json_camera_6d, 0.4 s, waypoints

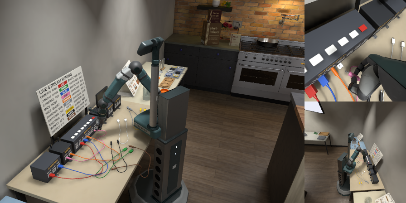R -421 232 1879, -24 95 -19, 3 21 98, 0, tips 18 35 106, 19 55 107, 6 45 62. Base. Camera 2043, 3 -88 -48
{"arm": {"position": [-0.421, 0.232, 1.879], "rotation": [-0.969, -0.233, 0.083, 0.033, 0.208, 0.978], "gripper": 0.000, "thumb": [0.018, 0.035, 0.106], "index": [0.019, 0.055, 0.107], "middle": [0.006, 0.045, 0.062]}, "base": [0.000, 0.000, 0.000]}

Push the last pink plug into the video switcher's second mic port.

{"arm": {"position": [-0.434, 0.264, 1.898], "rotation": [-0.888, -0.358, 0.287, 0.190, 0.282, 0.940], "gripper": 0.000, "thumb": [0.018, 0.041, 0.104], "index": [0.020, 0.049, 0.105], "middle": [0.006, 0.045, 0.062]}, "base": [0.000, 0.000, 0.000]}
